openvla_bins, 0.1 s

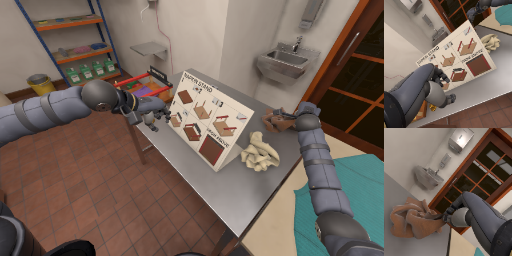R 491 -56 724, 31 27 91, 47 -88 10, 0, tips 14 41 125, 16 52 126, 6 45 62, -10 43 56, -22 42 51. L -107 -13 548, 12 61 78, -69 62 -38, 20, tips 15 -22 124, 15 -72 126, 6 -43 74, -10 -40 66, -21 -39 59. Base. Head 14 45. Camera 615, 0 -71 -71

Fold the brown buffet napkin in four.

129 116 118 127 126 128 0 128 128 128 128 128 128 128 128 128 128 128 128 128 128 128 128 128 128 128 128 128 54 128 128 128 128 128 128 128 128 128 128 128 128 128 128 128 128 128 128 128 128
